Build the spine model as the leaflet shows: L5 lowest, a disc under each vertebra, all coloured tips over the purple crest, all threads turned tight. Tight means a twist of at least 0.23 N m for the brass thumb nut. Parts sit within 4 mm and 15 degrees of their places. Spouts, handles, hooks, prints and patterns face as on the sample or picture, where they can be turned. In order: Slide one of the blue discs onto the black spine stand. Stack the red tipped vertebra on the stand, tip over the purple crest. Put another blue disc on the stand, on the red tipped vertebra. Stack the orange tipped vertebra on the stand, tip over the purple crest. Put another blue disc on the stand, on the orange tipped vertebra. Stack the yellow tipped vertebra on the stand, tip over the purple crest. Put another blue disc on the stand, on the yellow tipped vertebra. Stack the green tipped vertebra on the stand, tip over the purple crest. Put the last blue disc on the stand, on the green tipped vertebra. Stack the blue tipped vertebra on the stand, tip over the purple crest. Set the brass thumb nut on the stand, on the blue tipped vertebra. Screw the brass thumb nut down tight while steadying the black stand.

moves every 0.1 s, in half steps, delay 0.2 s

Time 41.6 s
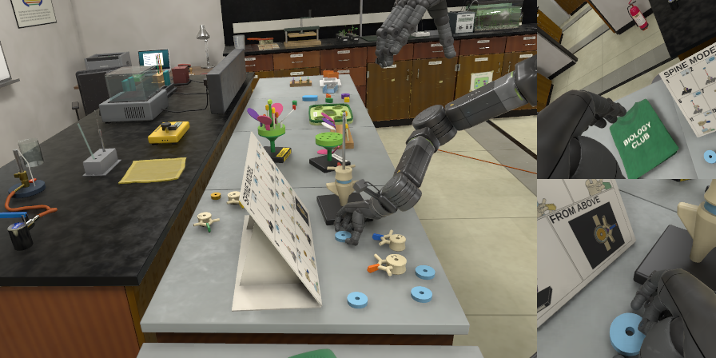C524 R539657504452587486473500596034t515513609i515581610m506543574r490540566l479539560e612596548 L559527433500600500598500518096t515512623i521394624m504394625r487393622l472396602e615525381

R501500499
hold
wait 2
R501502499t501505497i501495497
R501506499500502500500
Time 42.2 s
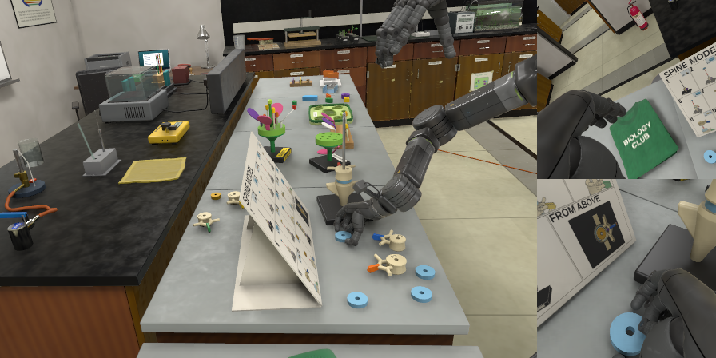C524 R539657504452587486473500596033t515513609i515581610m506543574r490540566l479539560e612596548 L559527433500600500598500518096t515512623i521394624m504394625r487393622l472396602e615525381

Rt501505498i501495498
R503500497500500500500t501504499i501495500
Rt500500499i500495500
Ri500499500
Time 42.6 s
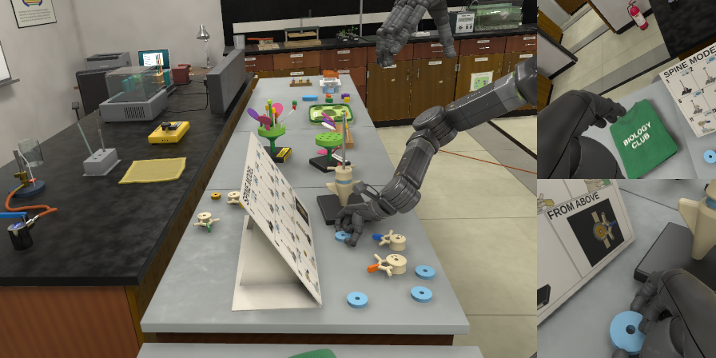C524 R539658504452587487474500597025t516519607i516575608m506543574r490540566l479539560e612597548 L559527432500600500598500518096t515512623i521394624m504394625r487393622l472396602e615524381

Rt500503500i500498499m500500499r500500499l500500499
R501496499t501506499i501496498m500500497r500500497l501500497
R501484499t501508499i501494498
R503464500m500500497r500500497l501501497
